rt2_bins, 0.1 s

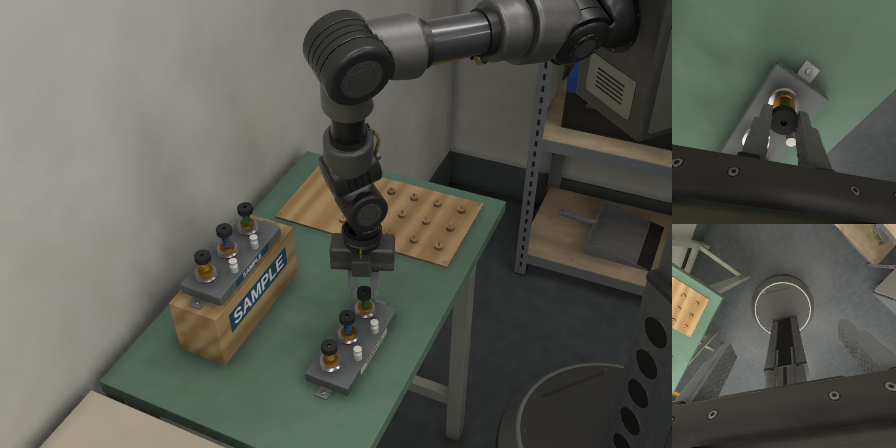R 306 -81 478, 0 0 -100, 0 -100 0, 110. L 103 603 71, 1 0 -100, -47 -88 0, 25. Base. Camera -889 1000 1125, 72 -26 -64, -37 -93 -5

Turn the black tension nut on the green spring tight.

0 128 128 128 128 128 128 0 128 128 128 128 128 128 220 128 128 128
